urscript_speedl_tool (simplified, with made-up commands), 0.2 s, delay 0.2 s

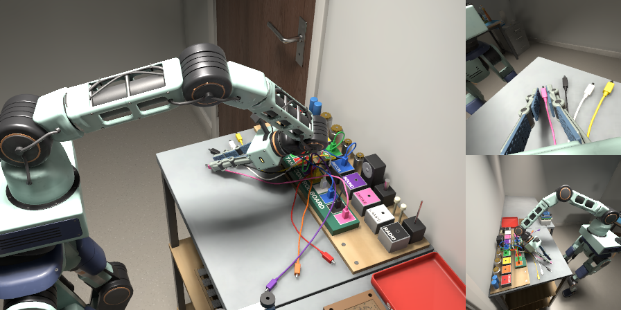R -35 979 1056, -78 57 28, 33 0 94, 17. Base. Camera 1009, 0 67 74, 100 0 0

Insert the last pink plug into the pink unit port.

speedl(in_tool([-0.004, 0.000, 0.012, 0.00, 0.00, 0.00]), a=5)
rq_move(224)
set_base([0.000, 0.000, 0.00])
